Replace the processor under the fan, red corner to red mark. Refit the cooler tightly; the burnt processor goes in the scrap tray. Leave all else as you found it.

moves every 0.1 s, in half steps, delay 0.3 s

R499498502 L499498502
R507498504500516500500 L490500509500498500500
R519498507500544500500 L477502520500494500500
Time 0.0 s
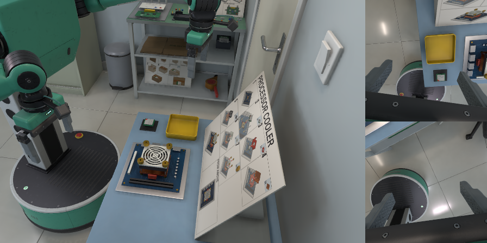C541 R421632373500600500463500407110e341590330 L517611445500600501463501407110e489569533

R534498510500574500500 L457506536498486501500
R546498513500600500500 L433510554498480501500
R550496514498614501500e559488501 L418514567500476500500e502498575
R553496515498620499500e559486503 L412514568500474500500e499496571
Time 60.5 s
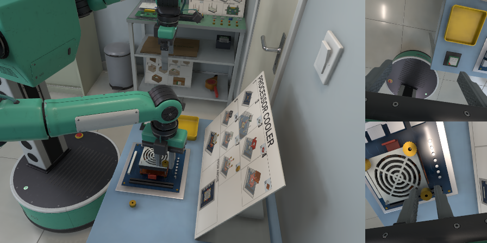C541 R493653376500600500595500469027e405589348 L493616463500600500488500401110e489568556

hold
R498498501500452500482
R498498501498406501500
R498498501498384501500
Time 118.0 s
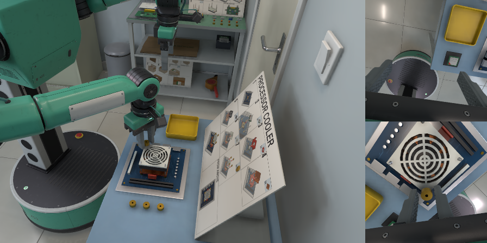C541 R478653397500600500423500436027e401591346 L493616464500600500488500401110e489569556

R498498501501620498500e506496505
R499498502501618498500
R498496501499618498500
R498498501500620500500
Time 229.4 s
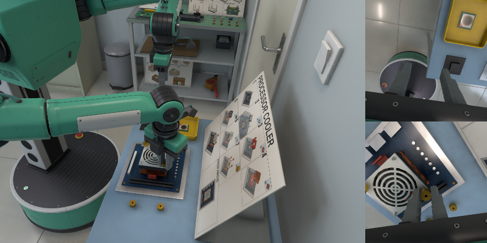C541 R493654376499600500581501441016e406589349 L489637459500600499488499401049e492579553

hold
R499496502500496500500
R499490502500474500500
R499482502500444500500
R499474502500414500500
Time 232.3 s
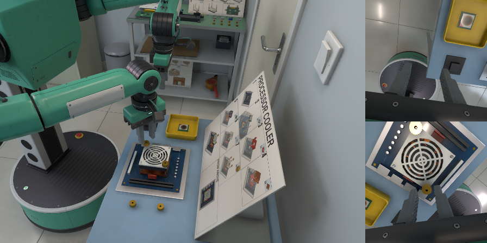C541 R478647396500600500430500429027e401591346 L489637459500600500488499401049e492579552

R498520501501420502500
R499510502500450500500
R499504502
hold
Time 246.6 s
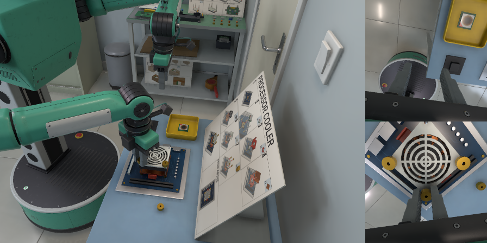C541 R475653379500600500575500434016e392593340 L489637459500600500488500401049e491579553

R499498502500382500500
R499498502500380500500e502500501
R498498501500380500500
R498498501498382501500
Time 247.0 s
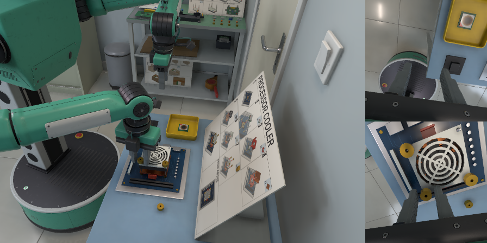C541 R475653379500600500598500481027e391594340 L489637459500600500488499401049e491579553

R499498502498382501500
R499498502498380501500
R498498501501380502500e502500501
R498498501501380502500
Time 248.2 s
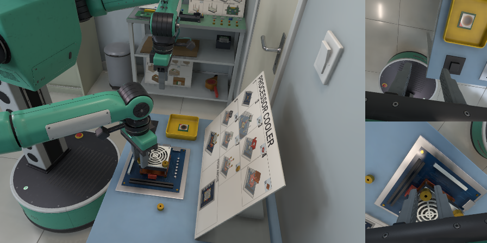C541 R475653379500600500427500568027e392595340 L489637459500600500488500401049e491579553

R499498502498380501500
R499498502499380502500e507498504
R499498502501380502500
R500498500500380500500
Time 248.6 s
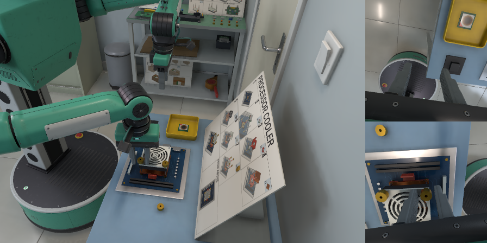C541 R475653378501600500401501489027e391595340 L489637459500600500488500401049e491579553

R498498501500380500500
R498498501498382501500
R499498502498388501500e505498503
R499498502498428501500
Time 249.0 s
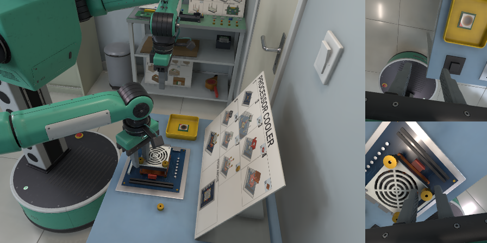C541 R475653379500600500444501417027e391596340 L489637459500600500488499401049e491579553

R499496502500472500500
hold
hold
R500500500500548500483
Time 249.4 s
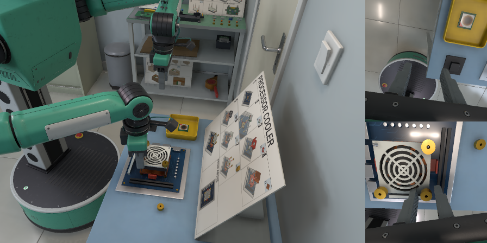C541 R475653379500600500512500401027e391595340 L489637459500600500488499401049e491579553

R500500500500596500500
R500500500500618500500
R498500501500620500500e505496503
R499500502500620500500
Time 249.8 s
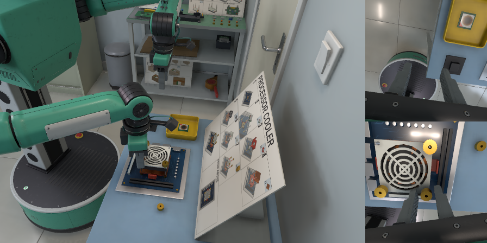C541 R475653378500600500503500400019e391596340 L489637459500600500488499401049e491579553

R499500502499620498494
R499500502499618498500
R501500502499618498500
R501500502499620498500e505496503
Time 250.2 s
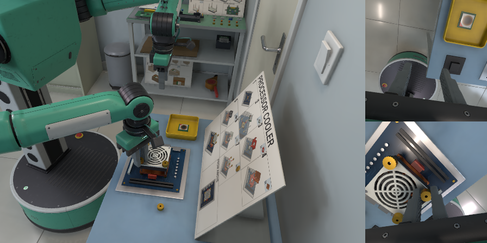C541 R475653378500600500427500432016e392595340 L489637459500600499488499401049e491579553

R501500502499620498500
R501500502499620498500
R501500502501620498500
R501500502499620498500
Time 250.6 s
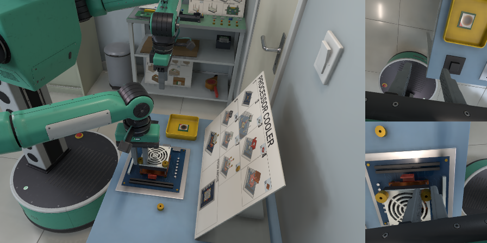C541 R475653378500600500401500511016e392595340 L489637459500600500488500401049e491579552

R501500502499618498500e502498501
R502500501499620496500
R502500501499620496500
R502500501499620498500
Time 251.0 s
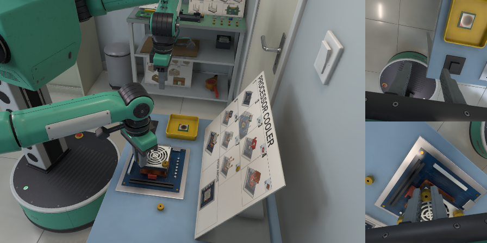C541 R475653378499600500443499582016e392595340 L489637459500600500488499401049e491579552

R502500499499618498500e505496503
R502500499499618498500
R502500499499620498500
R502500499498620499500
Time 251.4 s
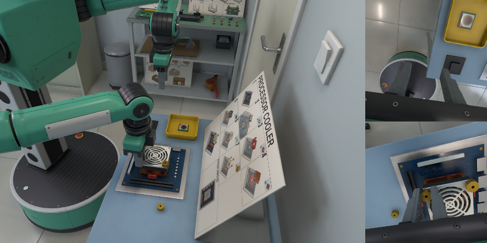C541 R475653379499600500526500596016e392595340 L489637459500600500488499401049e491579552

R502500499498618499500
R502500499498618499500e505496503
R500500500499620498500
R500500500499620498500
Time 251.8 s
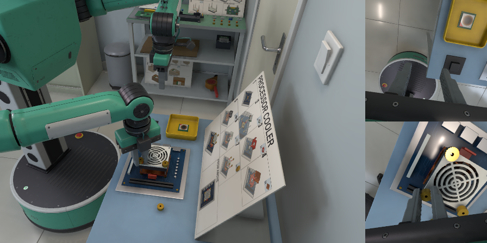C541 R475653379499600501590500543016e392594340 L489637459500600500488499401049e491579553

R500500500499612498500
R500500500498572499500
hold
R500500500499504498500
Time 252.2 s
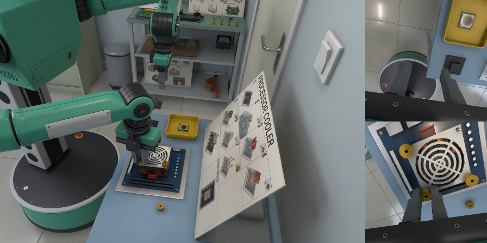C541 R475653379499600501592501460016e392594340 L489637459500600500488499401049e491579552

hold
hold
R500498500500452500511e505498503
R500498500500404500500
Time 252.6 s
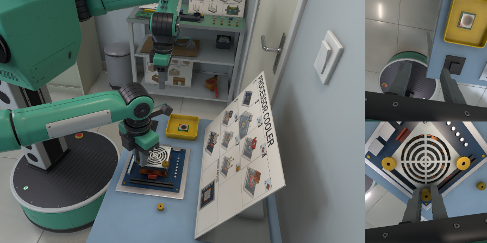C541 R475653379500600500574500433016e392594340 L489637459500600499488499401049e491579552

R500498500500380500500
R498498501498380501500
R496498501498378501500e502498501
R497498503500378500500
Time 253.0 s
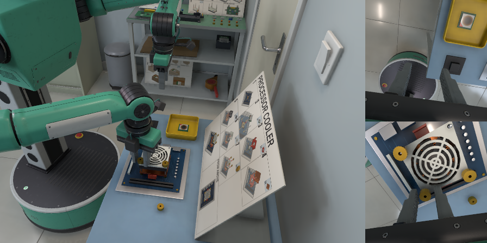C541 R476653378499600500595501470027e392594340 L489637459500600500488499401049e491579553

R499496502500380500500
R499498502500380500500
R499498502500380500500
R498498501500382500500
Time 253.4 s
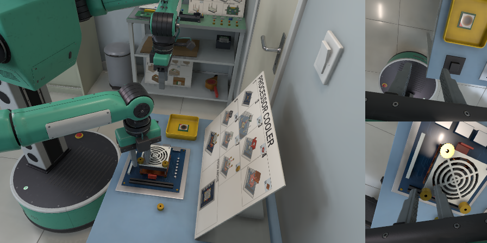C541 R475653378500600500585500553027e392594340 L489637459500600499488499401049e491579553

R500498500500382500500e505498503
R500498500498382501500
R499496502498382501500
R497498503501380502500
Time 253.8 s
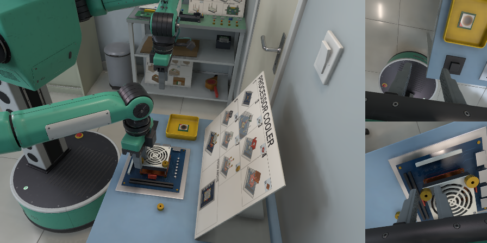C541 R475653378500600500514500599027e391595340 L489637459500600500488499401049e491579553

R498498501501380502500
R500498500500382500500e502500501
R499498502500380500500
R499498502498380501500
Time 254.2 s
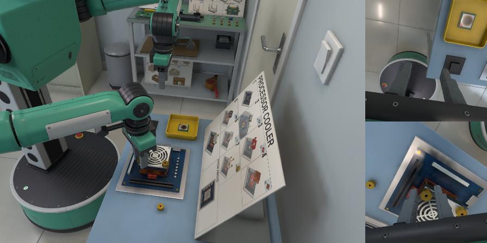C541 R475653378500600500434500576027e392595340 L489637459500600499488499401049e491579553

R499498502498382501500
R499498502501380502500
R498498501501380502500e502498501
R498498501500382500500
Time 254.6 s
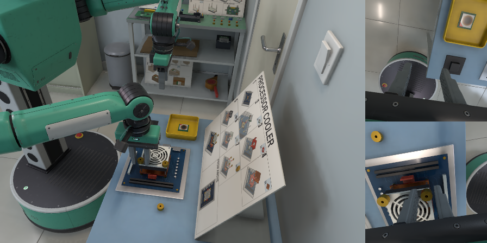C541 R475653378500600500400500500027e392595340 L489637459500600500488499401049e491579553

R499496502498380501500
R499498502498382501500
R501498502501382502500
R498498501501390502500
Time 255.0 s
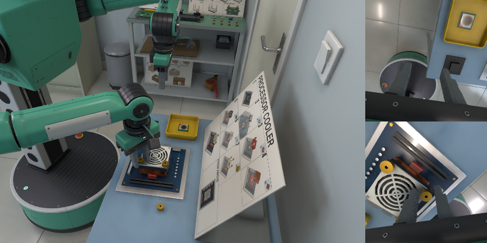C541 R475653378500600500435500424027e391595340 L489637459500600500488499401049e491579553

R498498501500428500500
R498498501498470501500
hold
R499498502
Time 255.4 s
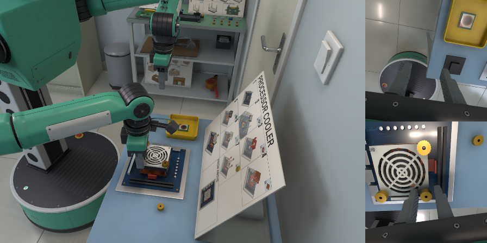C541 R476653378500600500509500400027e392596340 L489637459500600500488500401049e491579553

R499498502500510500483e505494503
R499500502499548498500e505494503
R499500502499592498500
R499500502501616498500
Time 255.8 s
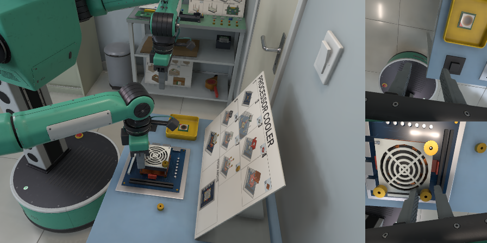C541 R476653378500600500515500401027e392596340 L489637459500600500488499401049e491579553

R499500502501620498500
R499500502501620498494
R499500502500622500500e505496503
R499500502500620500500
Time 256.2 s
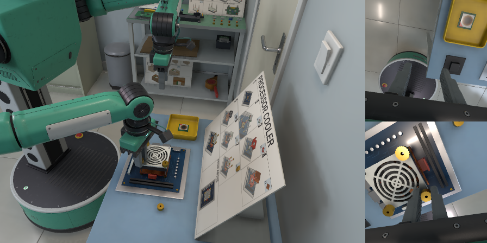C541 R476653378500600500452500412016e392596340 L489637459500600500488499401049e491579553

R499500504501620498500
R499500504501620498500
R499500504499620498500
R501500504499618498500e505498503
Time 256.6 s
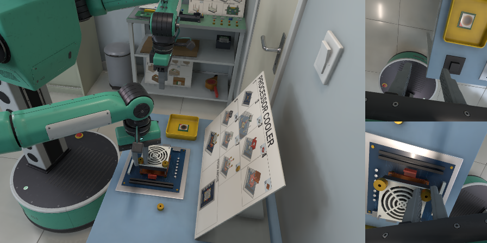C541 R475653378500600500402500479016e392595340 L489637459500600500488500401049e491579552

R501500504501620498500
R501500504501620498500
R501500504499620498500
R501500504499620498500e505496503
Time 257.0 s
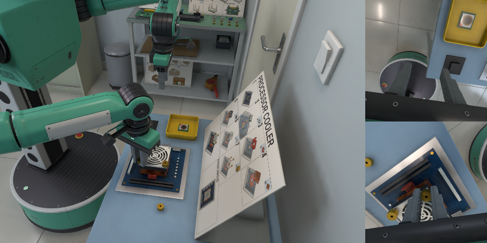C541 R475653378499600500420500560016e392595340 L489637459500600500488500401049e491579552

R502500501499620498500
R502500501499620498500
R502500501499618496500
R502500501499620496500e505496503
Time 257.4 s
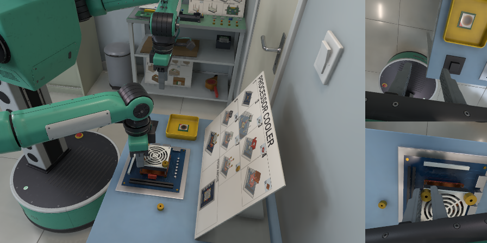C541 R475653379499600500494500600016e392595340 L489637459500600500488500401049e491579552

R502500501499620498500
R502500499499620498500
R502500499499620498500
R502500499499620498500
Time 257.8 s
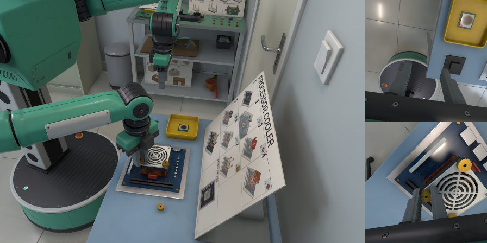C541 R475653379500600500572500570016e392594340 L489637459500600500488500401049e491579553

R500500500499620498500e505496503
R500500500499620498500
R500500500499612498500
R500500500499572498500
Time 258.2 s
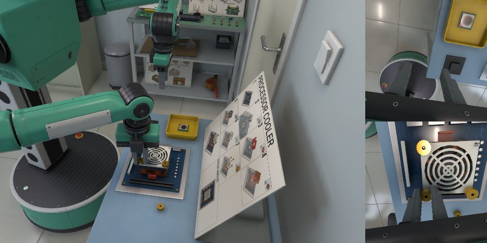C541 R475653379500600500600500491016e392594340 L489637459500600499488499401049e491579553

R500500500499528498500
hold
hold
R498498501500452500511
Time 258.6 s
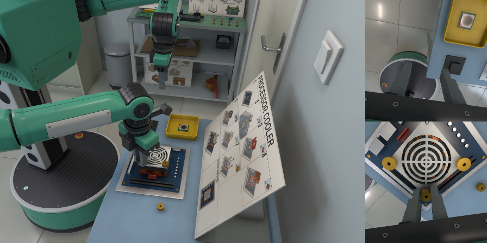C541 R475653379500600500574500433016e392594340 L489637459500600499488499401049e491579553

R498498501500404500500
R500498500500380500500e502500501
R498498501498380501500
R499496502498380501500
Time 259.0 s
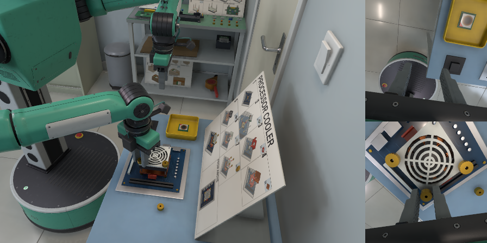C541 R475653379500600500587501450027e392594340 L489637459500600499488499401049e491579553

R499498502500380500500
R499498502500380500500
R498498501500380500500e502498501
R498498501500380500500
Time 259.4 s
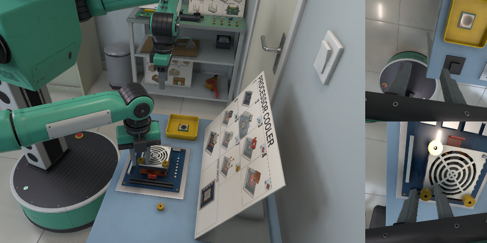C541 R475653379500600500594500534027e392594340 L489637459500600499488499401049e491579553

R498498501500382500500
R499498502498382501500
R499498502498380501500
R499498502500380500500
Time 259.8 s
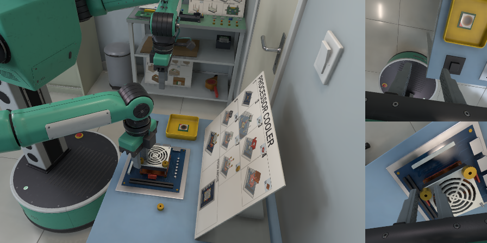C541 R475653378500600500536500593027e392594340 L489637459500600499488499401049e491579553

R498498501501382502500e502500501
R500496500500380500500
R501496502500380500500
R499498502498382501500
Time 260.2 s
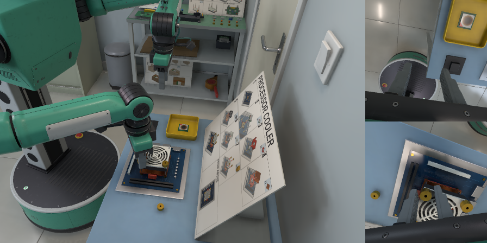C541 R475653379500600500453500588027e391595340 L489637459500600500488499401049e491579553

R499498502498380501500
R499498502501380502500e505498503
R498500501501382502500
R498498501500380500500
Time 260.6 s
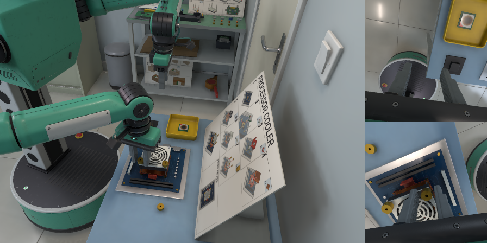C541 R476653379500600500402500522027e392595340 L489637459500600500488499401049e491579553

R499498502498380501500
R499498502498380501500
R499498502498382501500e505498503
R498498501501382502500
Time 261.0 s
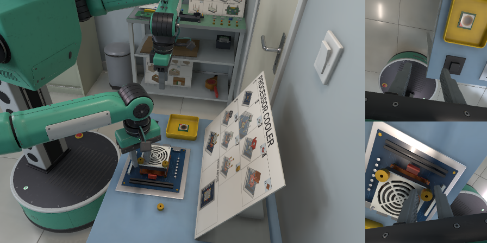C541 R475653378500600500420500440027e391596340 L489637459500600500488499401049e491579553

R498498501501388502500
R498498501500428500500
R498498501500472500500
hold
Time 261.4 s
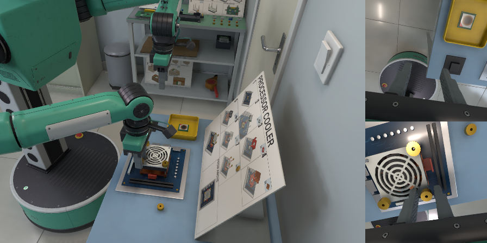C541 R475653379500600500493500400027e392596340 L489637459500600499488499401049e491579553

hold
R499498502498548499483
R499500502498596499500
R499500502499618498500e505496503
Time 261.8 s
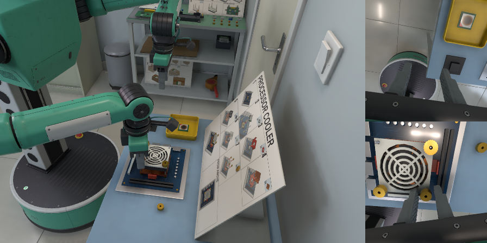C541 R475653378500600501515501401027e391596340 L489637459500600500488499401049e491579553

R499500502502618499500
R499500502502620499500
R499500502499620498493
R501500502499620498504
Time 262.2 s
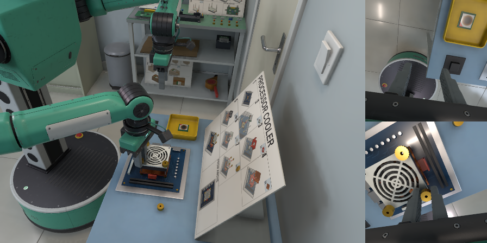C541 R475653378500600499452500412016e392596340 L489637459500600500488499401049e491579553

R501500502501618498500e505496503
R501500502501620498500
R501500502499620498500
R501500502499620498500
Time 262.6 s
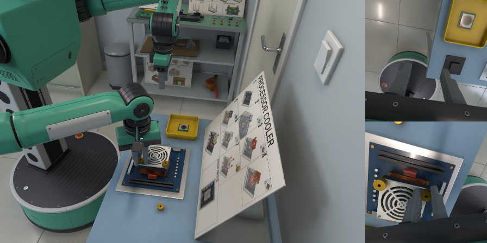C541 R475653378500600499402499479016e392596340 L489637459500600500488500401049e491579552

R501500504499620496500
R501500502499620496500
R501500502499620496500e502496501
R501500502501618498500
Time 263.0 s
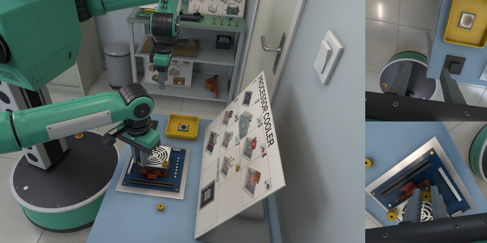C541 R475653378499600500420500560016e392595340 L489637459500600500488499401049e491579552

R501500502501620498500
R501500502499618498500
R502498501499618498500
R502500501499620498500e505498503
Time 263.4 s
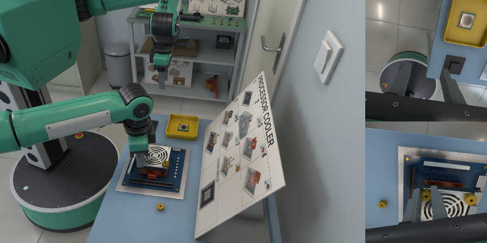C541 R475653378500600500494500600016e392595340 L489637459500600500488499401049e491579552

R502500501499620498500
R502500501499620496500
R501498502499620496500e502498501
R501498502499620498500
